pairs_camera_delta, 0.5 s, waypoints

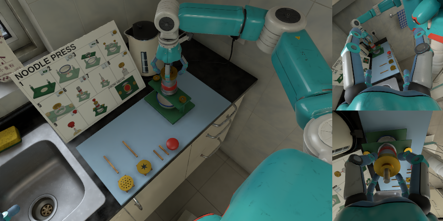R 11 -136 777, 3 55 83, -11 83 -54, 61, tips 0 -37 123, 37 0 123, 0 37 123, -37 0 123. L -246 221 373, 80 -42 43, 59 41 -69, 126, tips 0 73 123, 73 0 123, 0 -73 123, -73 0 123. Base. Camera 771, -1 -55 -83

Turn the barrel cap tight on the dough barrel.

R: position x=+0 y=+0 z=+0 rotation rx=-0.2 ry=-12.0 rz=-18.0 grip=-5 thumb thumb_x=+0 thumb_y=+4 thumb_z=+0 index index_x=-7 index_y=+0 index_z=+0 middle middle_x=+0 middle_y=-6 middle_z=-1 ring ring_x=+5 ring_y=+0 ring_z=+0 | L: position x=+0 y=+0 z=+0
